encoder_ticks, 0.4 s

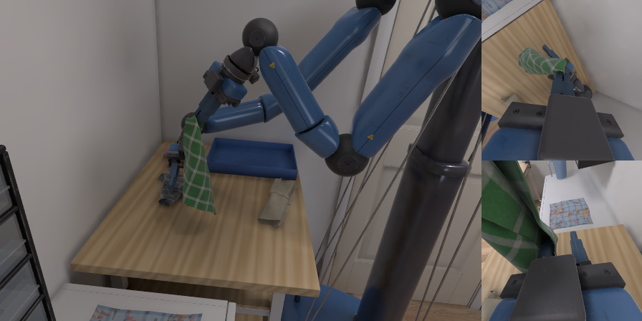R joints -15 33 45 68 -70 -93, 605 125 157, 4 91 -41, 100 -4 0, 34. L joints -15 17 126 -2 -109 55, 555 99 339, 55 -11 -83, 53 -72 45, 2. Torso joints 815. Base. Camera 480 828 583, -3 -90 -44, -100 0 6
1879,2427,2566,2826,1252,985,34,1883,2244,3478,2029,809,2676,2,815,0,0,2048

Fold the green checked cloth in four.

1884,2421,2564,2829,1251,975,29,1883,2244,3478,2029,809,2675,0,815,0,0,2048
